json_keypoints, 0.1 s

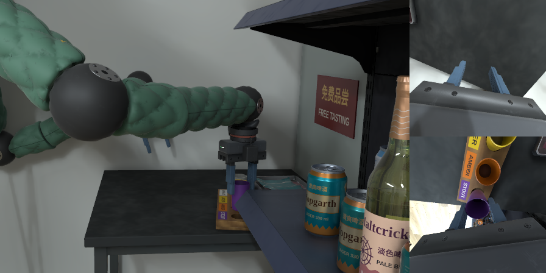R 803 -211 896, 0 0 -100, 98 22 0, 47. L 669 224 917, 30 -4 -95, -95 9 -30, 53. Base. Camera 415 -1288 1228, 26 95 -18, 97 -26 3
{"right": {"points": [803.1, -211.7, 1015.7, 770.2, -218.5, 895.7, 835.4, -204.0, 895.7]}, "left": {"points": [633.1, 228.5, 1031.1, 634.1, 227.3, 905.6, 703.8, 220.4, 927.7]}, "base": [0.0, 0.0, 0.000]}

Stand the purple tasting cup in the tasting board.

{"right": {"points": [803.1, -212.5, 1010.9, 772.7, -218.7, 891.0, 833.0, -205.2, 890.9]}, "left": {"points": [632.9, 228.4, 1031.2, 633.9, 227.3, 905.7, 703.6, 220.4, 927.9]}}
